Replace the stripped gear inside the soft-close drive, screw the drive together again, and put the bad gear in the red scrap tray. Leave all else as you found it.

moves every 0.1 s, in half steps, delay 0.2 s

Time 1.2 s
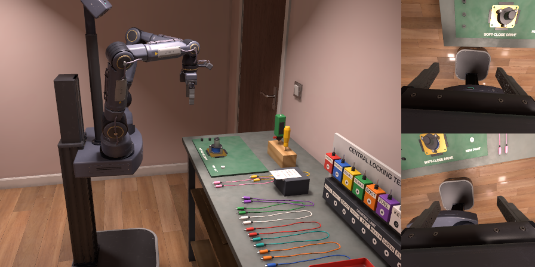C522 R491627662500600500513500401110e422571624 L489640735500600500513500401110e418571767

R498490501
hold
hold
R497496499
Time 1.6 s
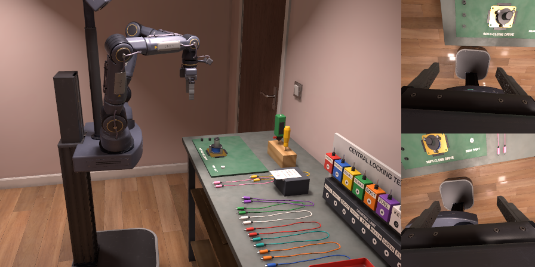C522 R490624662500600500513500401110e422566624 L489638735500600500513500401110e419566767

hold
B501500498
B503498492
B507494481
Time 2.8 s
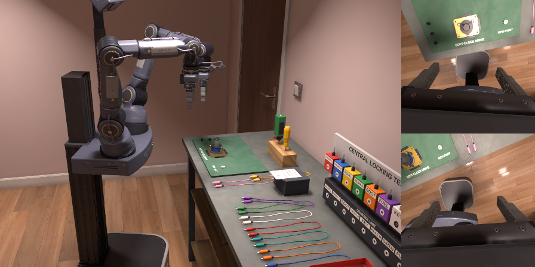C522 R491624623500600500485500401110e415566605 L510637693500600500485500401110e451567743

B527474417
B527474418
B526476423
B525477427
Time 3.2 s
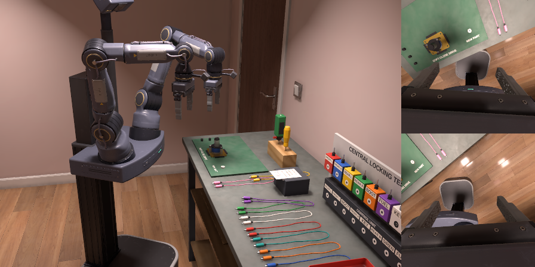C522 R484624594500600500465500406110e407566594 L518637659500600500465500406110e467566723

B523479434
B520482443
B516486453
B512489463
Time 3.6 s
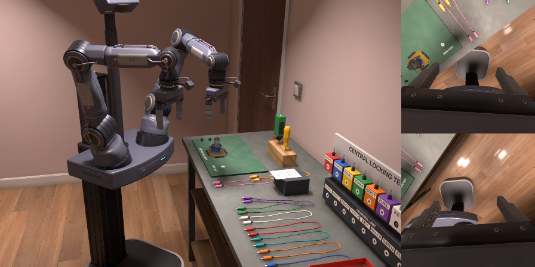C522 R471624565500600500445500416110e394566581 L518637622500600500445500416110e484566692

B508493475
B505496487
hold
hold
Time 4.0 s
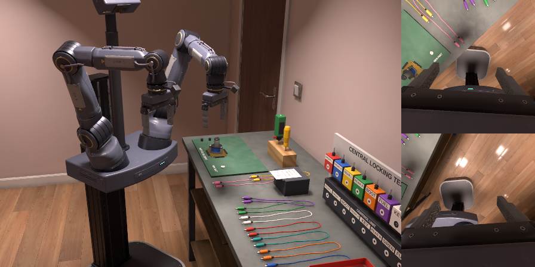C522 R464624556500600500439500421110e389566578 L515637609500600500439500421110e487566682

hold
hold
hold
L513502516500504500460
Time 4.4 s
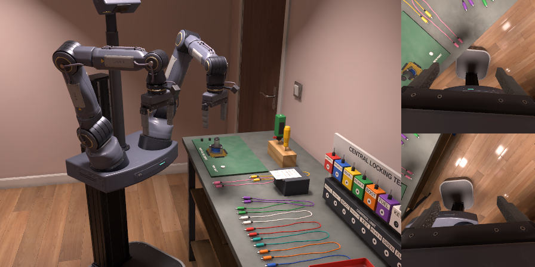C522 R464624556500600500439500421110e389566578 L515637609500600500439500421110e488566681

L529504534500510500500
L550508556500516500500
L565510567500520500500
L576512580500522500500
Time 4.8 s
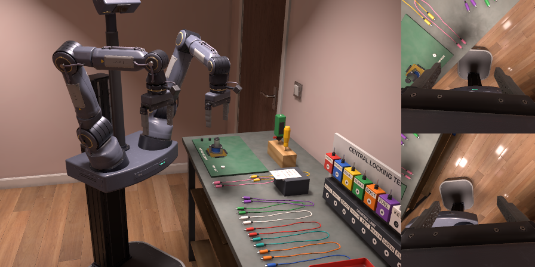C522 R464624556500600500439500421110e389566578 L521638614500600500434500425089e488567684

L579512582500524500500
L581512584499524498500
L581512584499524498500
L579512585500524500500
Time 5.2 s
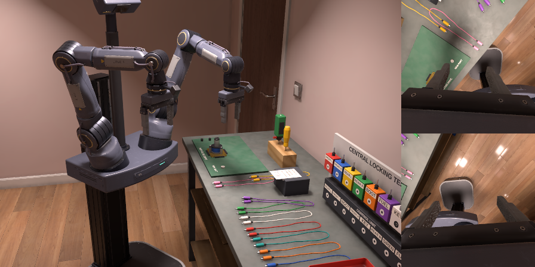C522 R464624556500600500439500421110e389566578 L537641631500600500423500437070e490567691

L579514582502524499500
L579514582502524499500
L579514582502526499500
L579512582500526500500
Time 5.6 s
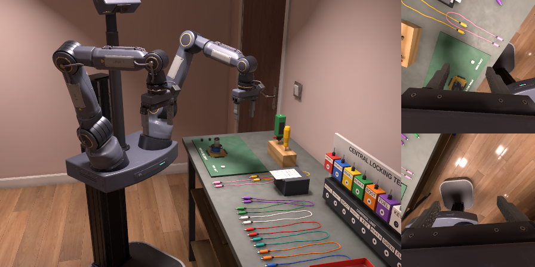C522 R464624556500600500439500421110e389566578 L554644647500600500413500450070e493569694

L581514584499524498500
L581514584499522498500
L579514582501522497500
L579514582502520499500
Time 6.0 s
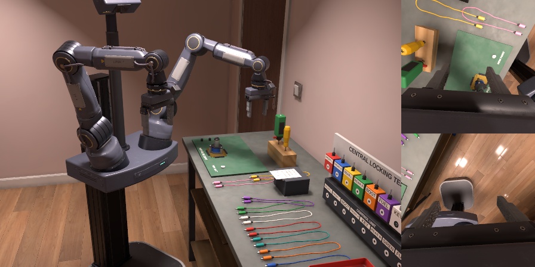C522 R464624556500600500439500421110e389566578 L568647662500600500407499464070e498571695

L578514583500516500500
L578514583500510500500
L577516581501506497500
L575516575501504497500
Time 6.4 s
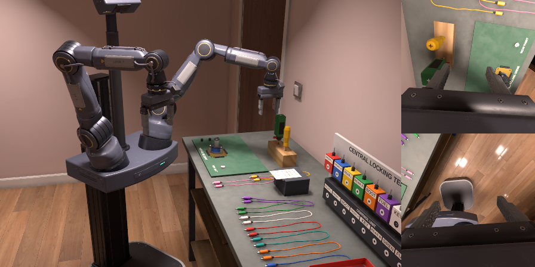C522 R465624556500600500439500421110e389566578 L585650679499600500403499476070e508578695

L566514569
L551510553
L533506536
L516502518
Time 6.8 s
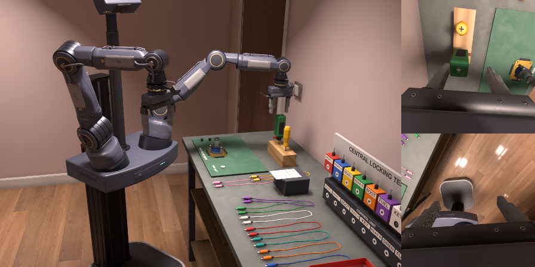C522 R465624557500600500439500421110e389566578 L601654695500600500402500479070e522592697

hold
hold
L496498501
L496500501
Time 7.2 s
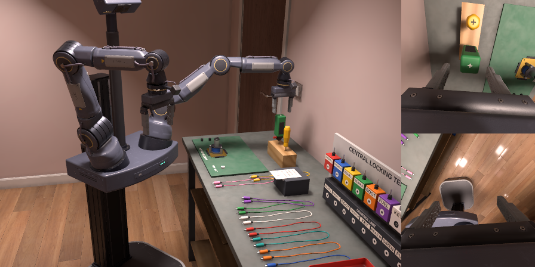C522 R465624557500600500439500421110e389566578 L603654698500600500402500479070e525595697

L493512497
L494528494502502499500
L495552496
L496570498
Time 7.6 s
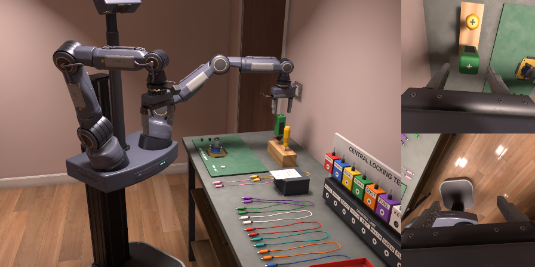C522 R465624557500600500439500421110e389566578 L603657697500600500402500479070e524595697

L496574501
L498568501
L498550501
L497534499
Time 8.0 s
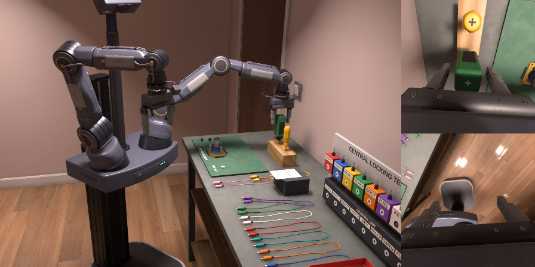C522 R465624557500600500439500421110e389566578 L603672697500600501402500479070e526597698

L497516499
hold
hold
L496498501500500500460
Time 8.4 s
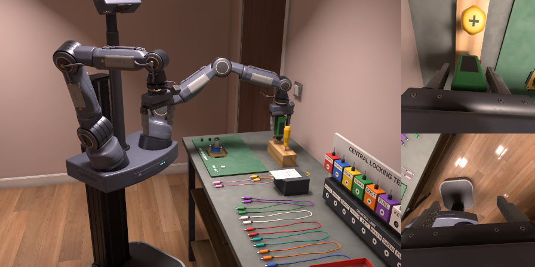C522 R465624557500600500439500421110e389566578 L603677697500600501402501479070e526598698

L496498501500500500460
L497498499500500500460
hold
L497498499500500500460
L497496499500500500460
L497496499500500500490
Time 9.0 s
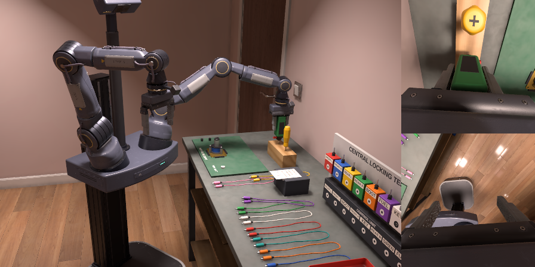C522 R465624556500600500439500421110e389566578 L603677697500600501402500479042e526598698

L497496499500500500490
L497496499499500498490
hold
hold
hold
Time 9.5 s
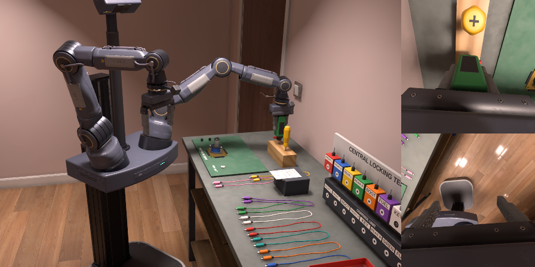C522 R465624557500600500439500421110e389566578 L603677697501600500402501479042e526598698

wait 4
L496494501
hold
hold
hold
L496480498
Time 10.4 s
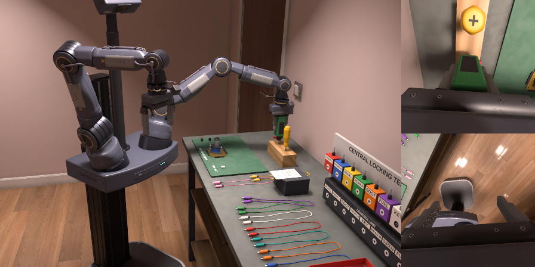C522 R465624557500600500439500421110e389566578 L603677697501600500402501479042e526597698

L496464498
L496444498
L494432499
L494420499
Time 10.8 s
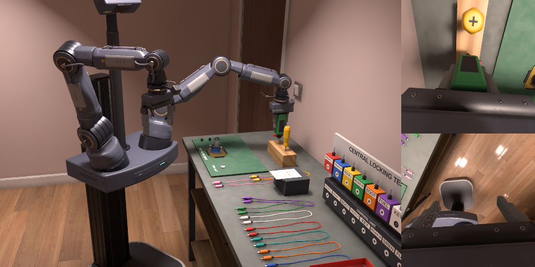C522 R465624557500600500439500421110e389566578 L603671697501600500402501479042e525596698

L494418499
L490408495500498500500
R498500501 L480398487500494500500
R508508512503498498500 L459404470500488500500
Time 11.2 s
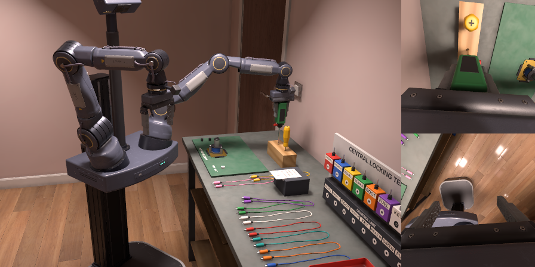C522 R465624557500600500439500421110e389566578 L602655696501600500402501479042e523593697

R520516527507498496500 L436420453500480500500
R535528546512496492500 L418452439500474500500
R548536562515496490500 L409474433500472500500
R559544572518494488500 L405490431500470500500
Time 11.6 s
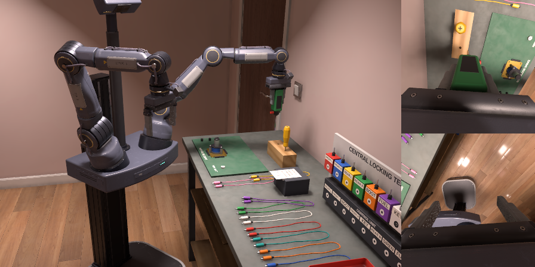C522 R469627562502600504440505420110e391566577 L591639688501600500406501467042e512581696

R562546577519494485500 L405494431498470501500
R562546577519494485500 L405496431498470501500
R563544578520494487500 L405496431498470501500
R562544577520494487500 L405496431498470501500
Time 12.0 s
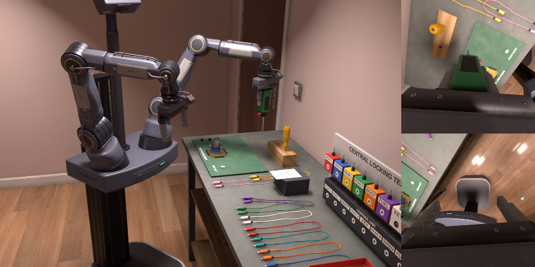C522 R482636577510598518445520419110e398567574 L572638674501600500415501448042e497571697

R565544577519492485500 L405496431499470503500
R564546580519492485500 L404496429498468501500
R563546578519494485500 L405496431500468500500
R562544577520494487500 L408496431500470500500
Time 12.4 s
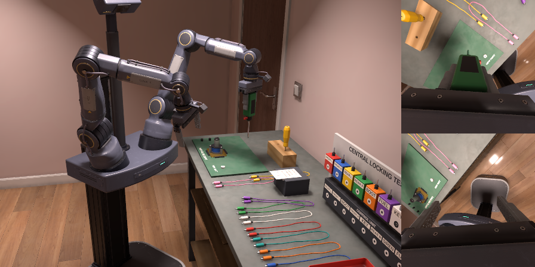C522 R493645591516594530450534420110e406569572 L555638661501600500426501433042e489568699

R565544577522494486500 L405496428498470501500
R561540572519494485500 L410496432498470501500
R553536563516496487500 L419496441498472501500
R539524549512496490500 L436496456498480501500
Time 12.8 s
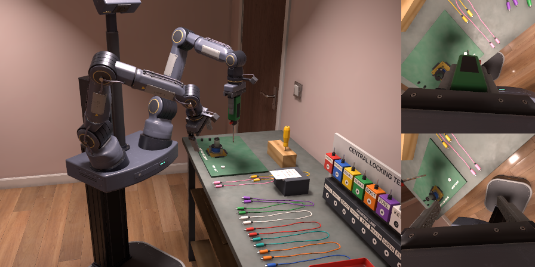C522 R508655608523586545458550425110e423575568 L535639645501600500444501417042e482566702

R526518533508498495500 L453496468498486501500
R511508517504498495500 L477498484
hold
R497498499
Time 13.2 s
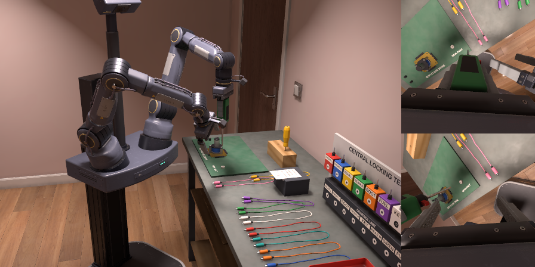C522 R514659616526582551462557427110e430579567 L525638638501600499454500411042e481565702

hold
L497496502
hold
hold
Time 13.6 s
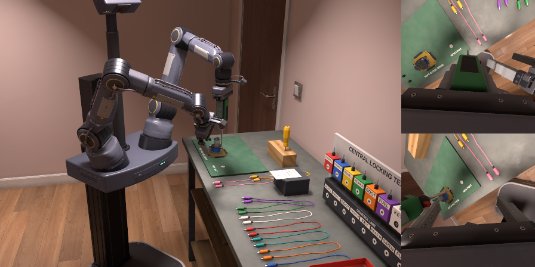C522 R514659616527582551463557427110e429579567 L525639638500600499454500411042e481565702

R496498501
hold
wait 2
B500500503
B500501511
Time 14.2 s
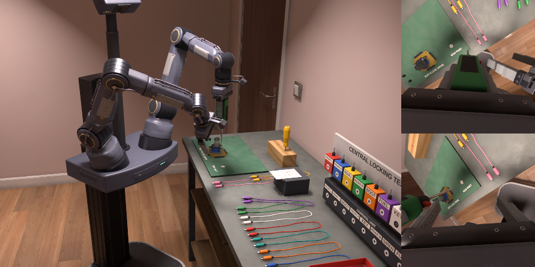C522 R514659616527582551463557427110e429579567 L525639638500600499453500411042e481565702

B499503524
B499505537
B498506549
B498507561
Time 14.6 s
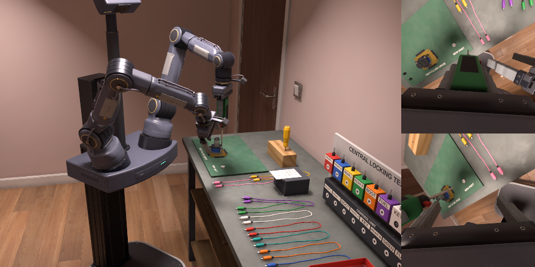C522 R516659621524582552466557426110e432579568 L526639643500600500457500410042e480565704

L498496501 B498507568
B498508575
B497509580
B497509582
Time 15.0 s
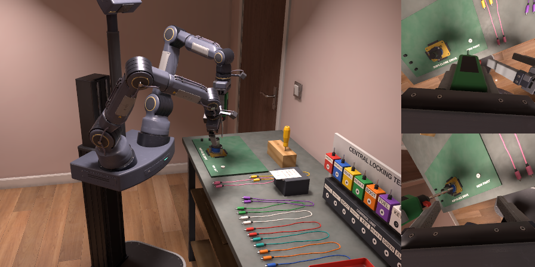C522 R521659642515582555479557421110e447579574 L528638666500600499474500403042e472565717

B497509581
B497509580
B497508573
B498507567
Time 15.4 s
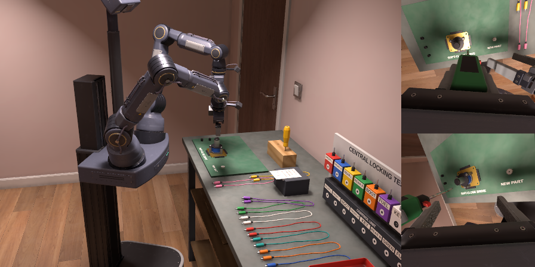C522 R523659670502582557498557418110e466579587 L524638695501600499497499400042e458565732

B498506558
B498505545
B499504533
B500503520
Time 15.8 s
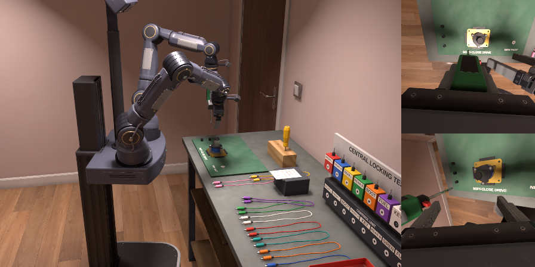C522 R519659694491582556514557419110e481579604 L515638719501600500516499401042e441565743

hold
hold
hold
hold
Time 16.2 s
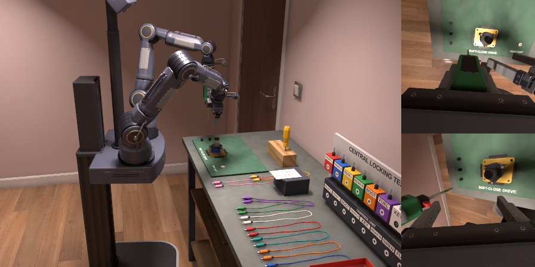C522 R518659699489582556517557420110e483579607 L513639723501600500520499402042e438565745

hold
R494496513
R491494527
R492494532
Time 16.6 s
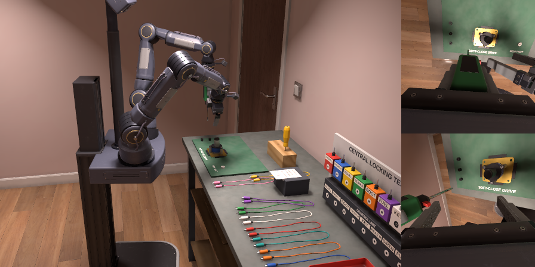C522 R518659699489582556517557420110e483579608 L513638723501600500520500402042e438565745

R493496526
R495498515500502500500
R494498506
hold
